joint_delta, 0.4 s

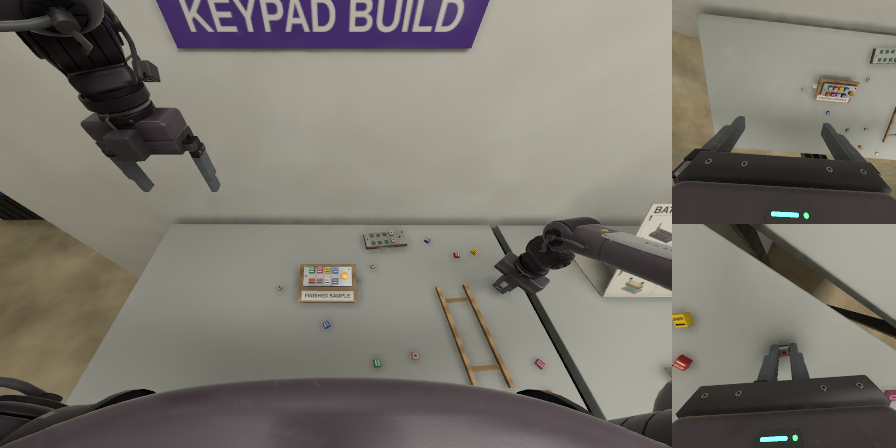R joints 81 72 -118 76 -54 6 -29, 417 -523 16, 0 0 -100, -82 -57 0, 15. L joints -17 141 35 108 -78 48 137, 432 274 432, 0 0 -100, 0 -100 0, 110. Torso joints 850. Base. Head 0 51. Camera 131 -2 695, 62 0 -78, 0 -100 0

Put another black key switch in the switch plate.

R524515514524463489517485 L500499500500500500500500 B500500500
